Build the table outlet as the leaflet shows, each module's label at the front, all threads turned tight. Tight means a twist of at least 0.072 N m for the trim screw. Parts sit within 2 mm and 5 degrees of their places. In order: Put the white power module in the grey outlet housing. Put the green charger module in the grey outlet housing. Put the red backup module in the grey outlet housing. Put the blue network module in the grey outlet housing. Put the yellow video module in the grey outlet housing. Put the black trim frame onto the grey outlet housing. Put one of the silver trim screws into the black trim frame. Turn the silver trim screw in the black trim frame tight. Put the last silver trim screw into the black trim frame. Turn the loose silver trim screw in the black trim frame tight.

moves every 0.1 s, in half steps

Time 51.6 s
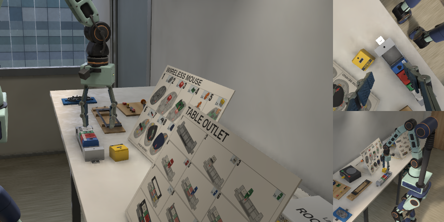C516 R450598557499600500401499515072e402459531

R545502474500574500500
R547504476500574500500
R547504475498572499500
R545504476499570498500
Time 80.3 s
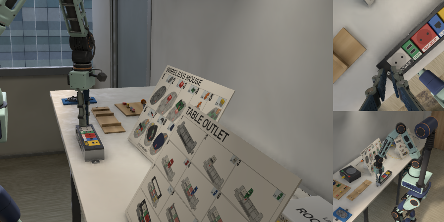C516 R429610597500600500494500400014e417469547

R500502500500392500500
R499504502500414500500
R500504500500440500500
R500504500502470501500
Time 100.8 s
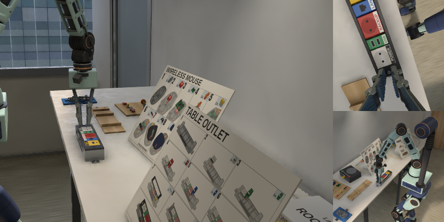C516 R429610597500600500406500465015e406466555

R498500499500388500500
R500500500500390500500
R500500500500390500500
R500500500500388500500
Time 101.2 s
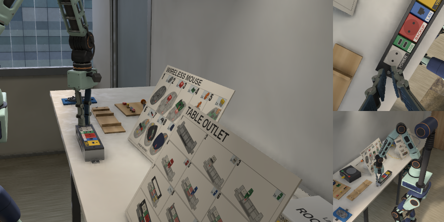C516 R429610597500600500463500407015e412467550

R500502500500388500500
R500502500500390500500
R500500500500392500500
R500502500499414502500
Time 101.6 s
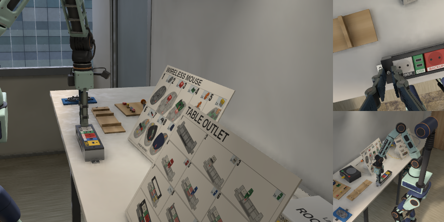C516 R430610597500600500542500409015e419470545

R500504500500440500500
R500504500500470500500
hold
R500502500500500500500
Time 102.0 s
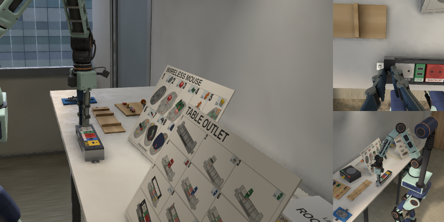C516 R430610597500600500559500419015e422471543

hold
R500502500500502500493
R500502500500508500493
R501502498500522500486
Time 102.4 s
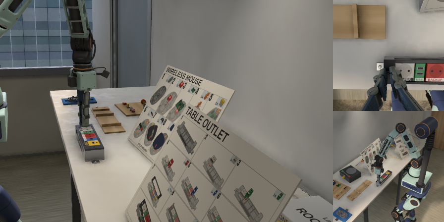C516 R430610597500600500556500417009e422471543

R500502500500558500500
R500502500500592500500
R500502500500608500500
R500500500500612500500
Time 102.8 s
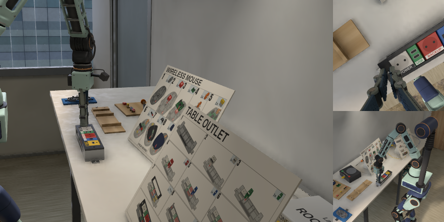C516 R430610597500600500491500400008e417469547

R500500500500612500500
R500500500500612500500
R500500500500612500500
R499500502500612500500
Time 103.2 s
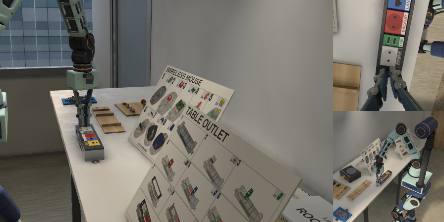C516 R429610597500600500420500440008e411467552

R499500502500612500500
R499500502500612500500
R501500502500612500500
R501500502500610500500
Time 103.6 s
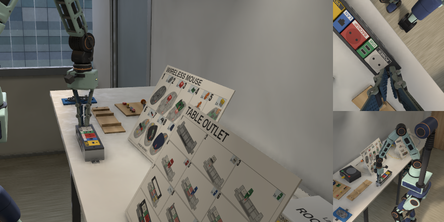C516 R429610596499600500402499520008e405466556

R501500502501612498500
R502500501501612498500
R502500501501612498500
R502500501500612500500
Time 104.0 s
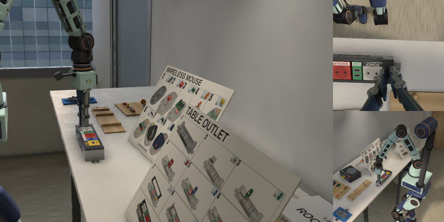C516 R429610597500600500449500586008e399466561

R502500501500614500500
R502502501500614500500
R500502500501612498500
R498500499501610498500
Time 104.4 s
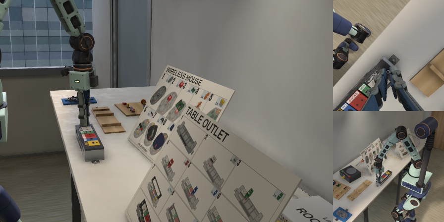C516 R429611597500600500532500595008e394466566

R498500501501610498500
R499500502502612501500e467506528
R499502502502612501500
R501500504501612498500
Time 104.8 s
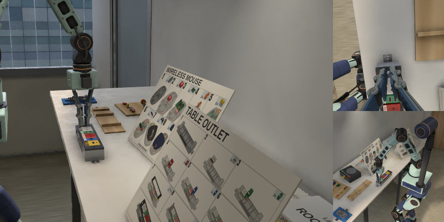C516 R429611597499600500591501540008e388468571

R501500504501612498500
R503500505502608499500
R503500503502586499500
R504500501500560500500
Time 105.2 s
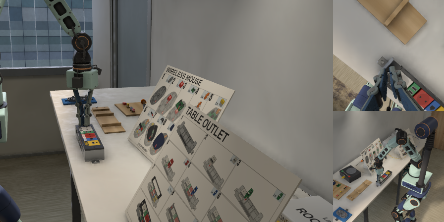C516 R429611597500600500596500471008e381470576

R502500501500532500500
hold
hold
R502500501500498500510
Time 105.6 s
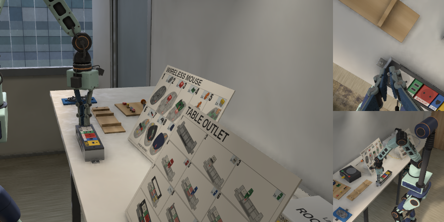C516 R429611597500600500593500462008e380470577

hold
hold
hold
R498498499
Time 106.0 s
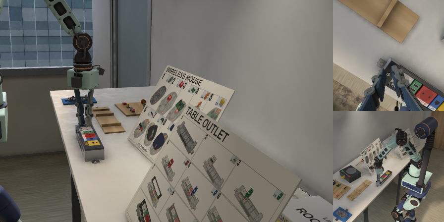C516 R429611597500600500593500463018e381470577

R498474501
R497448510500498500503
R498444541500484500500
R500460577500468500500
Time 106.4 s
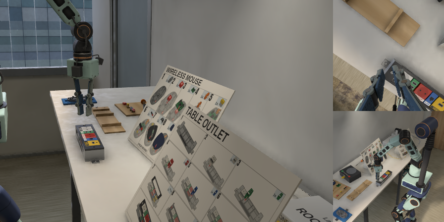C516 R429601603500600501596500471021e377467573

R500482604498458499500
R498496616498452499500
R499502621500452500500
R499504621502452501500
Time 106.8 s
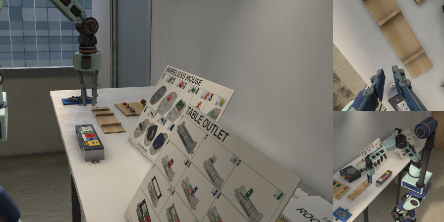C516 R428600625500600499600500501021e376474582

R497504622502450501500
R499504623502450499500
R499504621502452499500
R500502619502452501500
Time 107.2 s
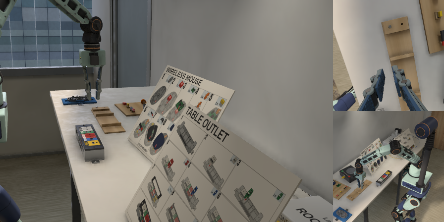C516 R428600654500600499591500541021e380485593

R497502620502452501500
R497504614502454499500
R497504593502462499500
R499504566502472501500
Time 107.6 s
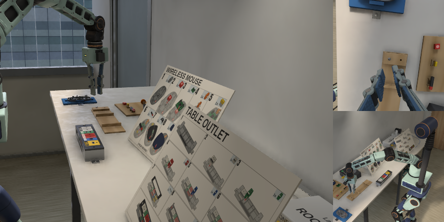C516 R427601676500600499574500567021e386501603

R500500534502486501500
hold
hold
hold
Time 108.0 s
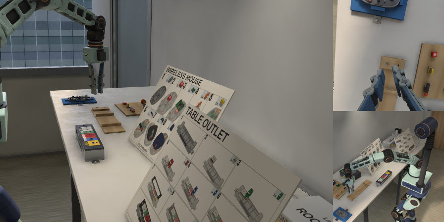C516 R427601679500600500572500570021e387505605

R500526500
R496552499
R497564497
R496556499
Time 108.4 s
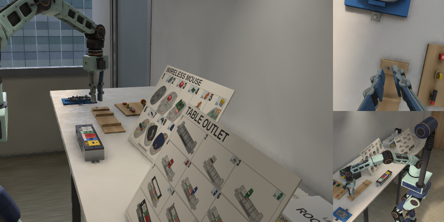C516 R426611678500600500572500570021e387509606

R497546497
R498532499
R500516500
hold
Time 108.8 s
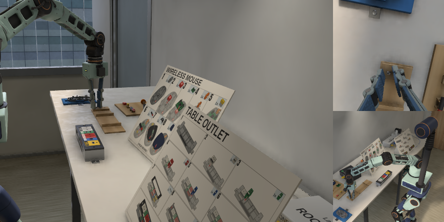C516 R426617678500600500572500570021e388512608

hold
R500500500
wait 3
R498500499
hold
R500500500
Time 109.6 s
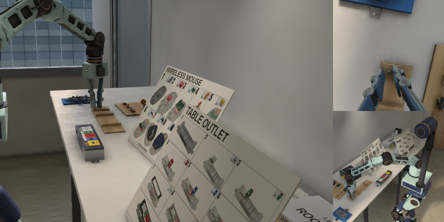C516 R426617678500600500572500570021e388512608

hold
hold
R500500500500500500479
hold
hold
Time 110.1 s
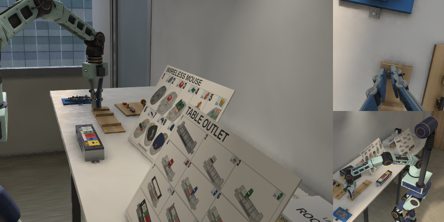C516 R426617678500600500572500570012e388512608

hold
hold
hold
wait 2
R500478500
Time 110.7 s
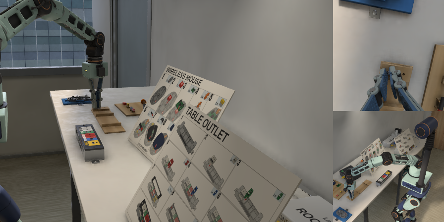C516 R426617678500600500572500570008e388512608

R500454500
R499428496
R502422486500496500500
R505440464500472500500
